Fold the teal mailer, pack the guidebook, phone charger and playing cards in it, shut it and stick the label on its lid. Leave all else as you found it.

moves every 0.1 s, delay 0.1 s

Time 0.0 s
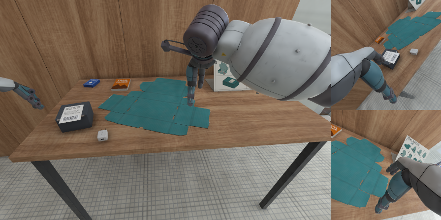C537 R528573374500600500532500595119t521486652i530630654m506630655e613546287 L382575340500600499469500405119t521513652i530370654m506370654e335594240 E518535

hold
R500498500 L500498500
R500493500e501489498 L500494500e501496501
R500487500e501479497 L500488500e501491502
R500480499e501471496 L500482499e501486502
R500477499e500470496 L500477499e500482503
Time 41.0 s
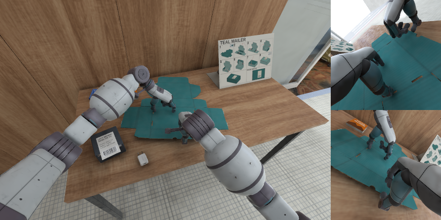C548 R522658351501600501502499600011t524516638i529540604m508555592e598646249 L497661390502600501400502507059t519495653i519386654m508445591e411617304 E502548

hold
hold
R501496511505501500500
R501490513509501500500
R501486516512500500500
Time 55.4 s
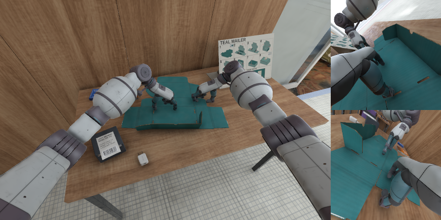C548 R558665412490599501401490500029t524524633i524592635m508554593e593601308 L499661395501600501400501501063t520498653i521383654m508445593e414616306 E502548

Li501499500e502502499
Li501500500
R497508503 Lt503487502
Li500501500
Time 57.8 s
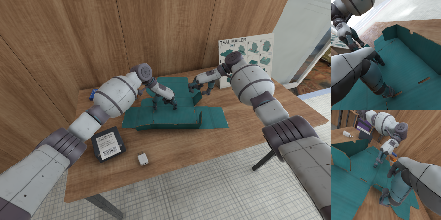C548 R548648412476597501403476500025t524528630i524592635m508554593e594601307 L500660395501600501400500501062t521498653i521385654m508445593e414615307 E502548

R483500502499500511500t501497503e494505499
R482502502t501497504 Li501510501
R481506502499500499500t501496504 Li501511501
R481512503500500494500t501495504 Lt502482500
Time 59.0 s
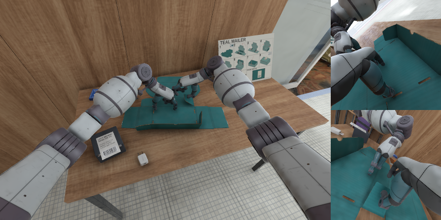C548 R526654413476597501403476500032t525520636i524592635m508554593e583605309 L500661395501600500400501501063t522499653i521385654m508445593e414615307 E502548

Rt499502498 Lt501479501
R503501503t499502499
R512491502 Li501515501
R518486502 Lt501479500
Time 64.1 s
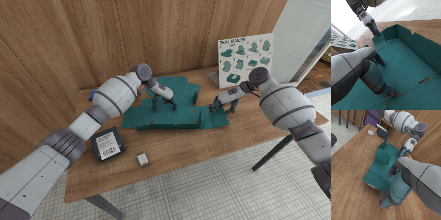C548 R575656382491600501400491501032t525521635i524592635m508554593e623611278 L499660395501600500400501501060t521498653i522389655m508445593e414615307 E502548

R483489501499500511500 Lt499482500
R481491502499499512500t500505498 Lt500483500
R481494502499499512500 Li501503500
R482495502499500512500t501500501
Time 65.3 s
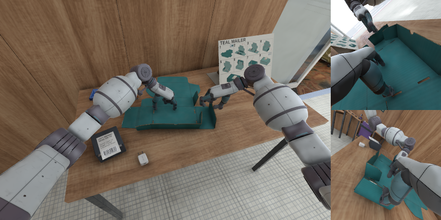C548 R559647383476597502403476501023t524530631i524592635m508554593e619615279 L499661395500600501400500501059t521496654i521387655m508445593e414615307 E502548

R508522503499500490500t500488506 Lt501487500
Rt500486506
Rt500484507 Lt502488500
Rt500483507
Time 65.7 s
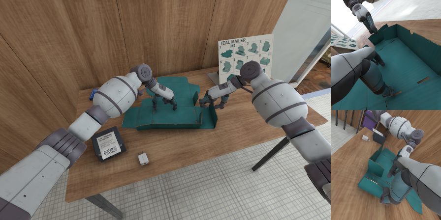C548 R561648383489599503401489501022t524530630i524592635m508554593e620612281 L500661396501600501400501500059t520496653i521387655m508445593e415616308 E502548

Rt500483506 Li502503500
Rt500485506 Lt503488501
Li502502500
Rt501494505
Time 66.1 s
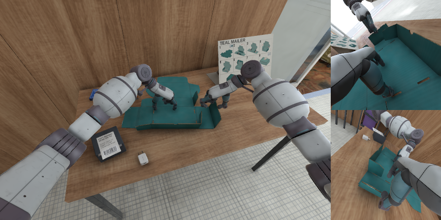C548 R562647383491600503400491502036t523517634i524592635m508554593e621611282 L499661396501600501400501500060t520497653i521388654m508445593e414616308 E502548

Rt501498505
R496515504498499504500t501505500 Lt503487501i502501501
Rt500512496i500498500 Lt503487501
R501501501t500513495i501495500 Li500501501
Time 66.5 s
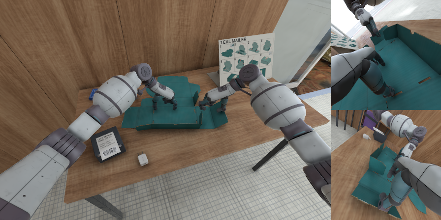C549 R561652382489599501401489501039t525514638i524592635m508554593e619613279 L500660394501600500400501501060t522497653i523388654m508445593e414615306 E502548

Lt501488501
Ri501495500
Ri501495500
Rt500501500i500495500 Lt501489500
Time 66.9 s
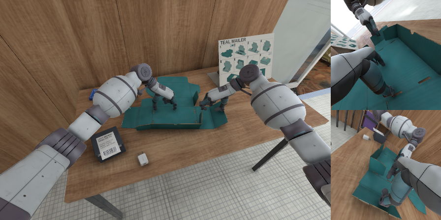C548 R561652382488599501401488501023t524526633i526586635m508554593e619613280 L499660395501600501400501501060t522497654i522388655m508445593e414615307 E502548

Rt500504500i500495500 Li500500501
Rt500505500i500495500 Li500500501
Rt500505500i501495500 Li500499500
Rt500504500i501495500
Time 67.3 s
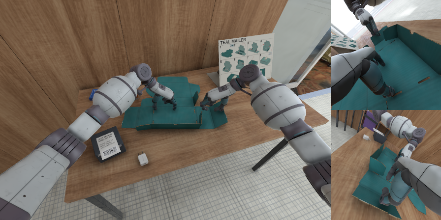C548 R561652382488599501401488501016t524530633i526580635m508554593e619613280 L499660395501600500400501501060t522497653i522388656m508445593e414615307 E502548

Rt500504500i501495500
Rt499504500i500495500 Lt501490501
Rt499504500i500495500 Lt500490501
Rt500504500i501495500 Li499499499
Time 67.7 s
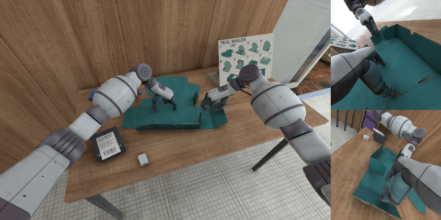C548 R561652382488599501401488501009t524535634i527575635m508554593e619613280 L499660395501600500400501501060t522497653i522388655m508445593e414615307 E502548

Rt500504500i500495500
Rt500504500i500495500
Rt500505500i500495500
Rt500505500
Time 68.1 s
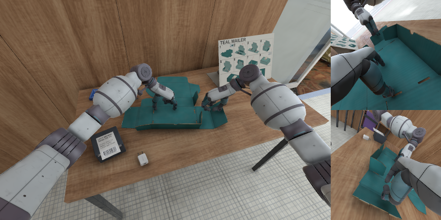C548 R561652382488599501401488501001t524540634i527568636m508554593e619613280 L499660395500600500400500501060t521497653i521388654m508445593e414615307 E502548

Rt500505500 Li500498501
Rt500505500i500499500
Rt500505499
Rt500505499
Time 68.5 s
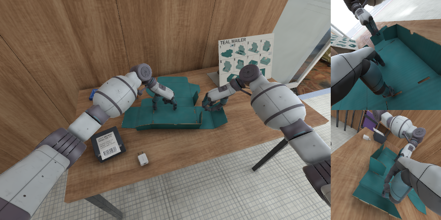C548 R561652382488599501401488501000t524546634i528566636m508554593e619613280 L499660395501600500400501501060t521497653i521388655m508445593e414615307 E502548

Rt500502500
Rt501503498i501496498m500501499 Li500497500
Rm500499496
Rt500501499i500497499m500499496
Ri500498499m500500496
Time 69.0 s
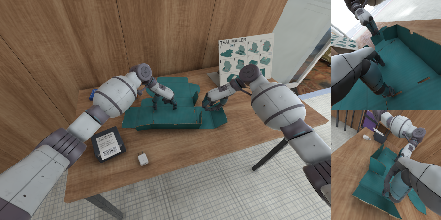C548 R561652382488599501401488501000t524548633i528564635m508554591e619613280 L499660395501600500400501501060t521497653i521388655m508445593e414615307 E502548

R501504503m500500496 Lt500491501
R501505503 Li500496499
Rm500501498
R500504503m500501499
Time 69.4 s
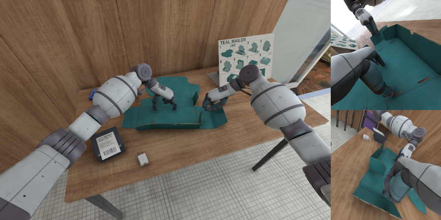C548 R561652382488599501401488501000t524548633i528564635m509553586e619613280 L499660395501600500400501501060t521497653i521388655m508445593e414615307 E502548

Ri500499499
hold
Lt500492501i500496500
R500496503500500496500
R499486504500500491500
R497477505500500488500
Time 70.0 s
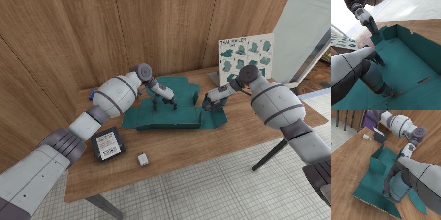C548 R561652382488599501401488501000t524548633i528565635m509554586e619613280 L499660395500600500400500501060t521497654i521388654m508445593e414615307 E502548

R494477504499500487500 Li500495500
R489480503499500489500
R482484503499500491500 Lt501493500
R478487503499500492500
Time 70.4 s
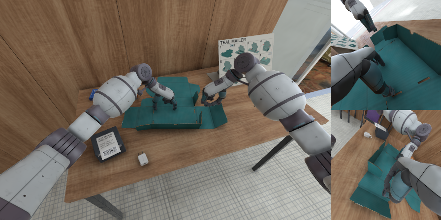C548 R559642382506600501400506501000t524548633i528565635m509554586e620607285 L499660395500600500400500501060t521497654i521388655m508445593e414615307 E502548

R476489503500500492500 Li500495499
R475490504500500491500e489490517 Lt500494500i500494499
R473493503499500491500
R473496503499500492500
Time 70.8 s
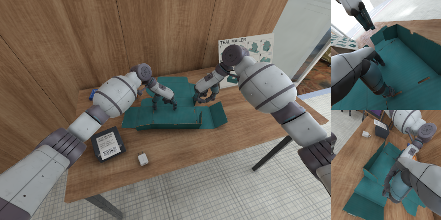C548 R550636382518598501402518501000t524548633i528565635m509554586e616604292 L499660395501600500400501501060t521497653i521387655m508445593e414615307 E502548

R474499503500500494500
R482501503500500496500
R492502503 Lt500494501
hold
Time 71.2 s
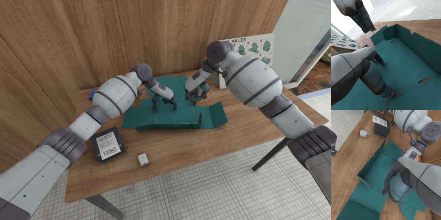C548 R541634383528596501404528501000t524548633i528565635m509554586e610601298 L500660395501600500400501501060t521497653i521387654m508445593e414615307 E502548

hold
hold
hold
R513504504499500505500 Li499493500
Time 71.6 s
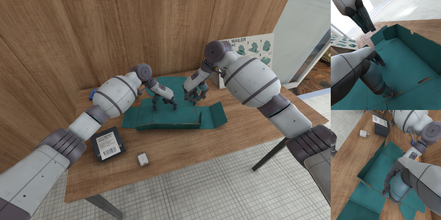C548 R540634383528596501404528501000t524548633i528565635m509554586e609601298 L499660395501600500400501501060t521497653i522388655m508445593e414615307 E502548

R525504504499500509500t500499500i500502500m500500501
R534507503500500511500t500492500i499511500m500500503
R534509503500500510500t500485501i498518500m500498505
R533511503500500510500t500485502i497517500m500499505 Li500493498
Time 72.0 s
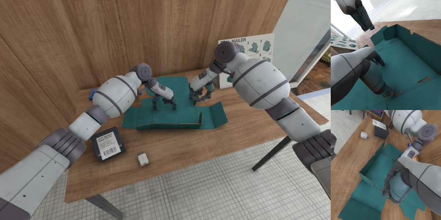C548 R547634383518598501402518501000t524546633i528568635m509554587e615603293 L499660395501600500400501501059t521496653i521387655m508445593e414615307 E502548

R530509504499500509500t500490501i498510500m500500504 L502520500
R523494503499500508500t500497499 L501511500t500494501
R516475503499500506500i500501500 L500499500
R509462502500500505500 L500487500500500499500i501499500
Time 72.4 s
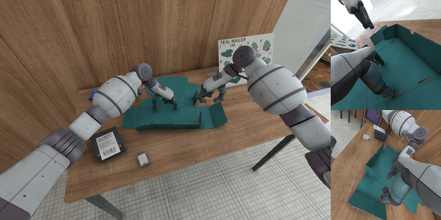C549 R558635382506600501400506501017t524532634i525584635m509554592e620604286 L499660394500600500400500501063t521497653i521383654m508445593e414615306 E502548

R505463500500500504500 L499478500t501496500i501502500
R502477499 L498482499t500503500i500505501
Lt500505499i500505501
hold
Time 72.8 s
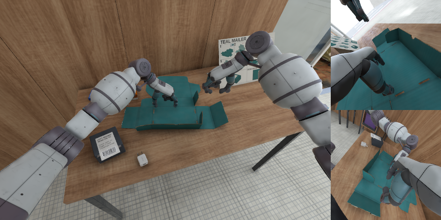C549 R561622382500600501400500501017t524532633i525585635m509554592e623600286 L499654394501600500400501501057t522492654i522383654m508445593e412613306 E502548

hold
hold
R500501499
hold
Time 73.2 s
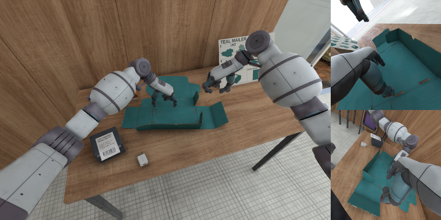C549 R561621382500600501400500501017t524532633i525585635m509554592e622600287 L499654394501600500400501501060t521497653i522387655m508445593e412613306 E502548

R500500498
R500500497 L501503499
R500500497
hold
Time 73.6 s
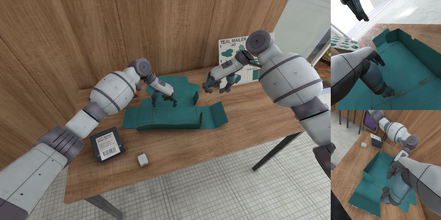C549 R561621381500600501400500501017t524532633i525585635m509554592e623600286 L499654394501600500400501501060t521497653i522387655m508445593e412614306 E502548

hold
hold
R511513500500500504500 L499506500
R523526500500500508500 L499511500
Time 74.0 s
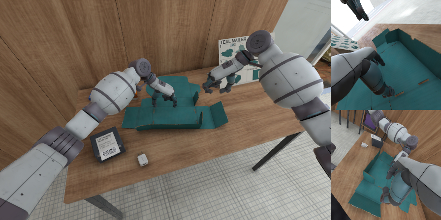C549 R561621381500600501400500501017t524532633i525585635m509554592e623600286 L499654394501600500400501501060t521497653i522387655m508445593e412614306 E502548

R534538499499500511500 L499515500
R537542500500500512500e509513479 L501513500
R537546500500500512500 L499513500
R532548499500500511500 L499513499
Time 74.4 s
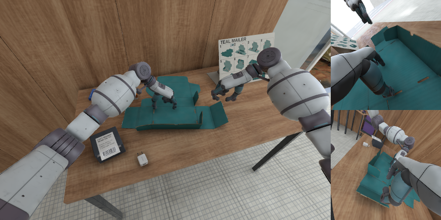C549 R573635381484599501401484501017t524532633i525585635m509554592e626605279 L499659394501600500400501501060t521497653i522387655m508445593e413615305 E502548

R518549500500500507500 L498513499500500501500
R504546500 L499515499
R489533501 L502519500499500501500
R479517501 L504522500
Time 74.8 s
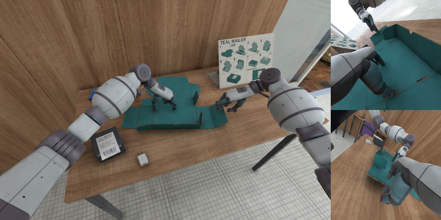C549 R579654381475597501403475501017t524532633i525585635m509554592e624611276 L499661395501600501400501501061t521497653i521387654m508445593e413616306 E502548

R473503502500500498500 L504522500
R473496503500500496500
R472491504500500492500 Li500497500
R474493504500500490500 Lt501495501i500496500
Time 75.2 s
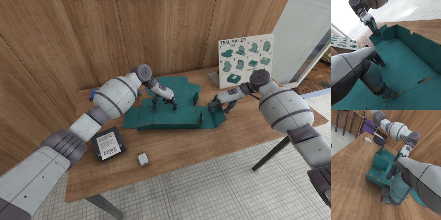C548 R569654381479598501402479500017t524532633i525585635m509554592e621614277 L500661395502600501400502501062t521501653i521390655m508445593e414616306 E502548

R483496503500500493500 Lt502494501i501495500
Li501494500
Rt501500500 Lt502493501i501494500
Li500493500
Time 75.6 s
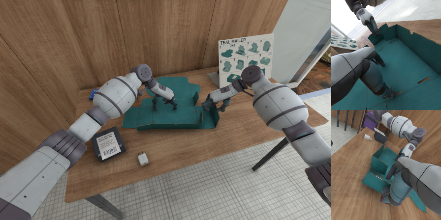C548 R564652381488599501401488500017t524532633i525585635m509554592e621613279 L500661395502600501400502501062t521500653i521390655m508445593e415616306 E502548

Lt502492502
Li500492500
R500502504 Lt502492501i500492499
R500503506 Lt502492501i500491499
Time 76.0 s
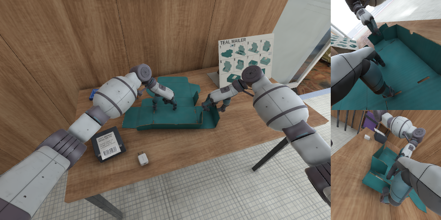C548 R564652381488599501401488500017t524532633i525585635m509554592e621613279 L500661395502600501400502501061t521499654i521389655m508445593e414616306 E502548

R501503507
R501503507 Lt502492501
Rt499500500 L503523500t502491500i500491498
Li500490498
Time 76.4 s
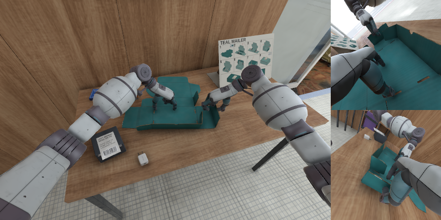C548 R564652382487599501401487500017t525532633i525585635m509554592e620613280 L500661395502600501400502501061t521498654i521389655m508445593e414616306 E502548

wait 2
Ri500498500 Lt502491501
Ri501495500
Lt502490501i500490499
Ri501495500
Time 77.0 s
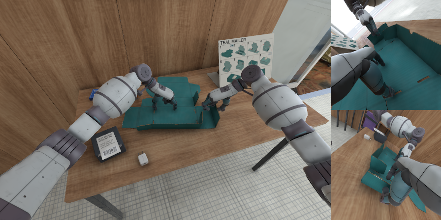C548 R564652382488599501401488500016t524531633i526582635m509554592e620613280 L500661395501600501400501501061t521498653i522388654m508445593e414616306 E502548

Ri500495500
Ri500495500 Lt503489501
Ri500495500 Li500498500
Ri501495500 Li500499500
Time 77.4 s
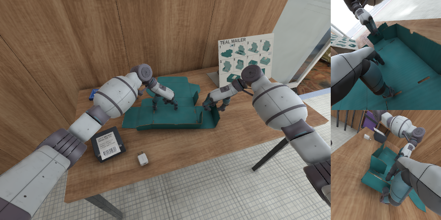C548 R564652382487599501401487500013t524531633i526576635m509554592e620613280 L500661395500600501400500501065t521498653i521380654m508445593e415616307 E502548

Ri501495500 Lt502489501i500501500
Ri501495500 Li500502501
Ri501495500 Li501504501
Ri500495500 Li501505501
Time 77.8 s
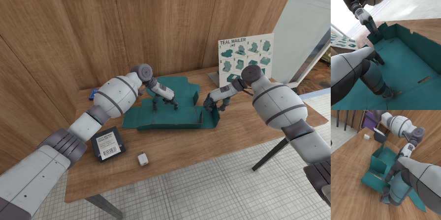C548 R564652382487599501401487500010t524531633i527570635m509554592e620613280 L500661395500600501400500501065t521498653i521380654m508445593e415616307 E502548

Rt500502499i500499499 Li501506501
Rt500507498i500497497m500500498 Li501507501
Rt501512496i502493494m500499496 Lt503487502i501508502
Rt501513495i502490494 Li501509502
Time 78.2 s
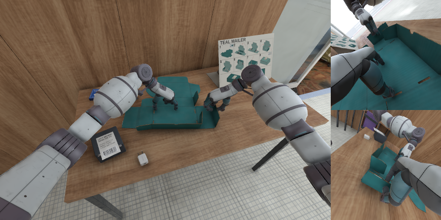C548 R564652382487599501401487500004t525535632i528566633m509554591e620613280 L500661395500600501400500501065t521499653i521381654m508445593e415616307 E502548

Rt501510496i502493496m500500496 Li501510502
R499503503499500500500t501513496i501493499 Lt502486501i501510501
Rt501515495i501493499m500500496 Lt502485501i501510501
Rm500500496 Lt502484501i501511501
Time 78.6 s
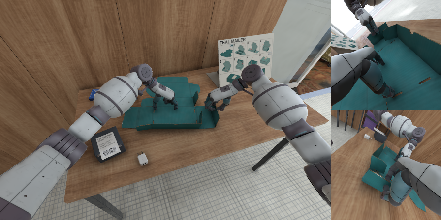C548 R564652382488599501401488500000t525538633i530558630m509555589e620613280 L500661395501600501400501501065t522500654i521383654m508445593e414616307 E502548

Rm500500496 Li501512501
Ri501493496m500500496 Lt502483500
Rm500500496 Li501513501
Rm500500496 Lt502482500i501514501
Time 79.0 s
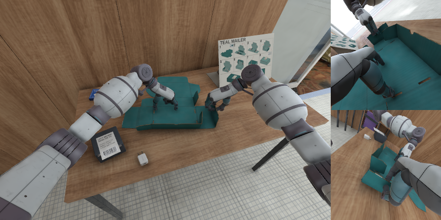C548 R564652382488599501401488501000t525539634i529558632m509555584e620613280 L500661395500600501400500501065t521499653i521383654m508445593e415616307 E502548

Ri501493495m500500496 Li501515501
Li502516501
R495496503500500497500 Lt502481501
R490487504500500492500 Li502517502
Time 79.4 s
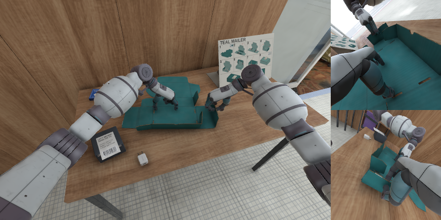C548 R564652382488599501401488501000t525539634i529558632m509555579e619613280 L500661395500600501400500501065t521500653i521383654m508445593e415616307 E502548

R486479505500500488500 Lt502480501i502518502
R484476505500500487500e499482518
R481478505499499489500e497484518 Lt502479501i502519502
R479481505499499491500 Li502520502
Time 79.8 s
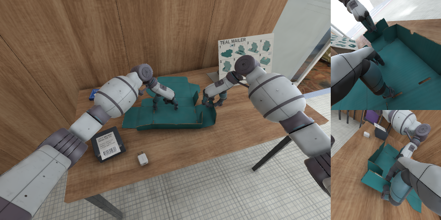C548 R560644383504600501400504501000t525539634i529558632m509555579e620609284 L500661395500600501400500501065t522499653i521383654m508445593e415616307 E502548

R476486504499500492500 Lt502479501i502521502
R474486504500500492500 Lt502478501i503521501
R472489504500500491500
R470491504500500490500
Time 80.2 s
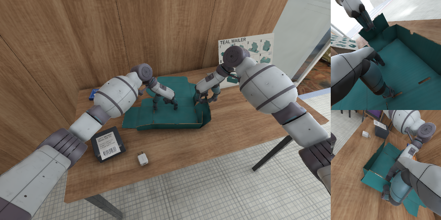C548 R551637383516599501401516501000t525540634i529558632m509555579e617604290 L500660395501600501400501501063t521499653i521386655m508445593e415616307 E502548

R471495504499500491500t501517493i502490494m500501499 Lt502477500
R471497504499499494500 Li502519500
R480499504500500496500 Lt502477500
R489500504 Lt502477500
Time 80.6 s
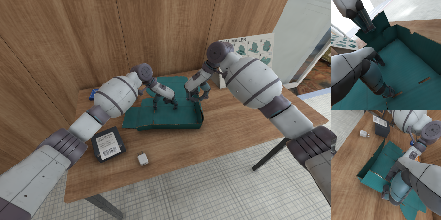C548 R540634383527596500404527500000t524540634i529559633m509556578e610602297 L500660395501600501400501501062t522499653i521388654m508445593e415616307 E502548

R498500504500500500500 Li502518501
Ri503489491
Lt502476500i502516501
Li502514501
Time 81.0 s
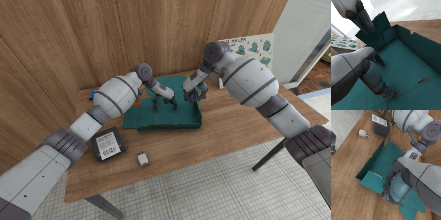C548 R539634383528596501404528501000t524541635i529559633m509556578e608602298 L500660395501600501400501501059t522498653i522391655m508445593e415616307 E502548

R500500503t501512494i502491493 Li502512501
R510500504500500504500t501505498i501496498 Li501512501
R522501504500500508500t500499500i500500501 Lt501477500i501511501
R531503504499500511500i500501500 Lt501481500i501509501
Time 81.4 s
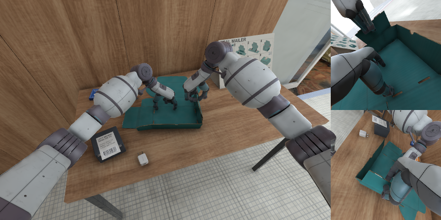C548 R540634383526596501404526501000t524541635i529559633m509556578e609602297 L500660395501600500400501501055t522494653i522391655m508445593e415616307 E502548

R533507503499499511500t500499499i500501500 Lt501484500
R532510504499500510500i500501500 Lt501487500i501507500
R530510503499500509500t500498499i499502500 L499523499t501490500i500505500
R524494503499500508500t500495499i499509501m500499504 L499514499t501493500i500504500
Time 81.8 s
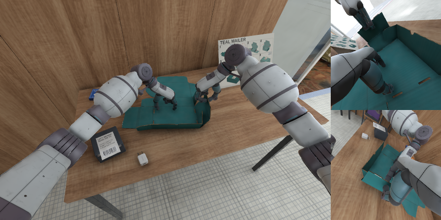C548 R553636383510599501401510501000t524538634i529561634m509556578e617604290 L500660395501600501400501501047t522487654i522393655m508445593e415615307 E502548

R516475503500500507500t500493499i498516501m500498508 L499503500t501496500i500503500
R509463503500500505500t500492501i498517501m500499509 L499491500500500500500t502498500i501502500
R505463501500500503500t500492501i498515500m500500508 L499481500500500499500t502501500i501501500
R502475499t500495500m500500507 L499481499t500510500i500495500
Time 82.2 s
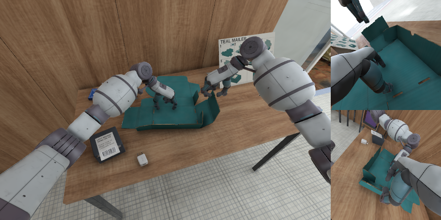C549 R559625382501600501400501501015t524531634i527577635m509555587e621602286 L500657393500600500400500501043t522484654i522395655m508445593e414615305 E502548

R501490499499500501500t500499499i499505500 L500492499t499512500i499493500
Rt500502499 L500501500500500500500t499510500
R500504501m500500501
Rt500503500 L500502501i500499499
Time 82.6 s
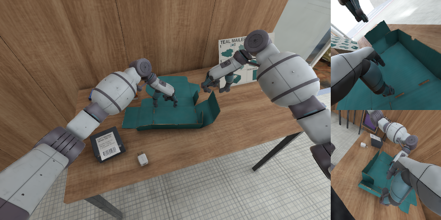C549 R559621383500600500400500501021t524528633i526584635m509554592e621600288 L500654394501600500400501501057t522495654i521388655m508445593e413614307 E502548

hold
Rt500502500
R499502498
R499502497
